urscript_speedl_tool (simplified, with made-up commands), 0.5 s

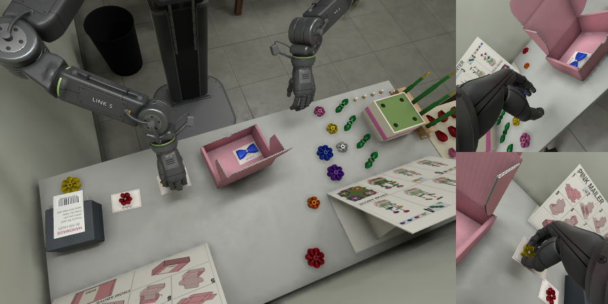R -83 696 201, 1 100 -1, 32 -1 -95, 21, tips 13 22 104, 17 54 105, 4 57 106, -11 52 102, -24 52 92. L 248 667 445, 0 100 1, -20 0 98, 34, tips 13 -16 104, 17 -62 106, 4 -63 105, -10 -63 103, -23 -65 92. Base. Camera 1584, 7 93 37, 100 -7 0

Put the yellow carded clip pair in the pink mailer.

right: speedl(in_tool([0.151, -0.119, 0.001, -0.01, 0.00, -0.15]), a=5)
right: rq_move(234)
right: set_thumb([0.000, 0.000, 0.000])
right: set_index([0.000, 0.000, 0.000])
right: set_middle([0.000, 0.000, 0.000])
right: set_ring([0.000, 0.000, 0.000])
right: set_little([0.000, 0.000, 0.000])
left: speedl(in_tool([0.000, 0.001, 0.000, 0.00, 0.00, 0.00]), a=5)
left: rq_move(146)
left: set_thumb([0.000, 0.000, 0.000])
left: set_index([0.000, 0.000, 0.000])
left: set_middle([0.000, 0.000, 0.000])
left: set_ring([0.000, 0.000, 0.000])
left: set_little([0.000, 0.000, 0.000])
set_base([0.000, 0.000, 0.000])
